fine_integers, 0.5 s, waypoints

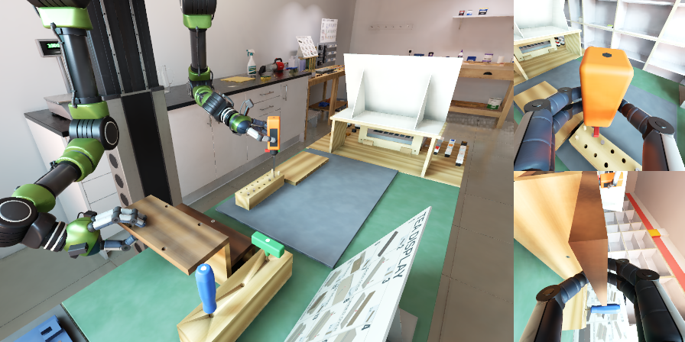R 420 -319 142, 56 83 1, 0 -1 100, 8, tips 0 -12 144, 12 13 146, -12 13 146. L 443 175 217, 78 50 -38, 53 -84 -1, 35, tips 0 27 145, 12 -25 145, -12 -25 145. Base. Camera 932 -538 534, -55 70 -46, 79 61 -1
42036,-31945,14222,5767,18736,18875,787,0,-1233,14392,1151,1265,14641,-1152,1263,14636,44332,17530,21661,-22837,-6514,-15216,3477,0,2653,14488,1151,-2537,14474,-1151,-2533,14493,0,0,0

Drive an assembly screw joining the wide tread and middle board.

42036,-31945,14222,5973,18738,18875,0,0,2458,11700,1151,-2167,12606,-1151,-2169,12601,44332,17530,25661,-22936,-6652,-15192,1976,0,-1463,12476,1152,947,12889,-1151,1096,12704,2,-3,-1
